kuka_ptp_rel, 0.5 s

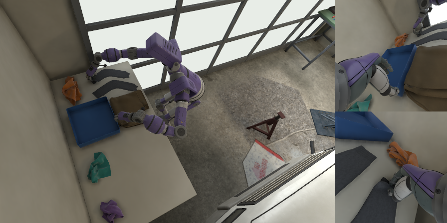R joints 98 26 -52 33 79 -57 -41, 719 -255 13, 1 0 -100, 83 56 1, 0, tips 17 46 118, 21 60 123, 4 61 123, -12 64 121. L joints 75 72 -35 115 78 -58 6, 526 265 164, 15 -8 -99, -85 50 -17, 51, tips 15 -14 124, 21 -80 126, 4 -80 126, -12 -81 122. Torso joints 368. Base. Camera 540 884 1469, -24 -42 -87, -96 25 15

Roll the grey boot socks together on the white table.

R: PTP_REL {A1 -0.80, A2 1.21, A3 0.03, A4 2.21, A5 -0.14, A6 -0.13, A7 0.96}
R: SET_thumb({thumb_x -0.8, thumb_y -2.2, thumb_z 2.4})
R: SET_index({index_x 0.0, index_y -0.9, index_z 1.2})
R: SET_middle({middle_x -0.1, middle_y -2.3, middle_z 0.2})
R: SET_ring({ring_x 0.0, ring_y -7.1, ring_z 0.1})
L: PTP_REL {A1 0.04, A2 -0.04, A3 -0.01, A4 0.00, A5 -0.03, A6 -0.05, A7 0.03}
L: GRIP(51.7)
